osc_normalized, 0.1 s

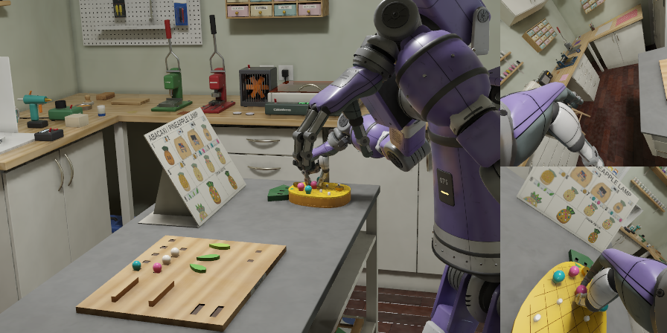R -27 -750 915, 4 -6 -100, 69 -73 7, 5, tips 16 34 124, 15 63 125, 6 45 63, -10 43 56. L 427 237 1281, 0 0 -100, -100 0 0, 96, tips 15 12 123, 21 -106 124, 4 -106 125, -13 -107 122. Base. Camera 954 1235 1569, -35 -90 -26, -93 37 -4

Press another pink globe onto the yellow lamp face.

[0.000, 0.001, 0.015, 0.000, 0.000, 0.000, 0.89, 0.000, -0.014, 0.000, 0.000, 0.014, 0.001, 0.000, 0.000, 0.000, 0.000, 0.000, 0.000, 0.000, 0.000, 0.000, 0.000, 0.000, 0.000, -1.00, 0.000, 0.000, 0.000, 0.000, 0.000, 0.000, 0.000, 0.000, 0.000, 0.000, 0.000, 0.000, 0.000, 0.000, 0.000]
